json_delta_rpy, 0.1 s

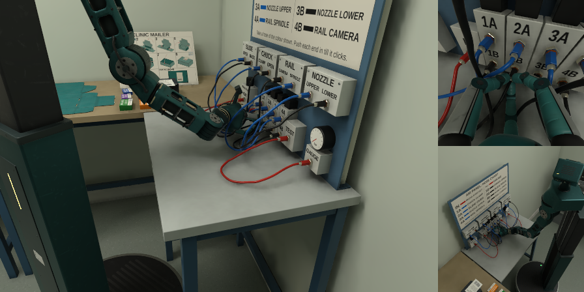R 487 -271 54, 84 -38 -37, -52 -76 -39, 6, tips 0 -11 153, 10 6 152, -10 6 153. Base. Camera -360 -697 444, 73 50 -46, 57 -82 2

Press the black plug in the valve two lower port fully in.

{"arm": {"position": {"x": -2.3, "y": 1.2, "z": -0.7}, "grip": 0.00}}
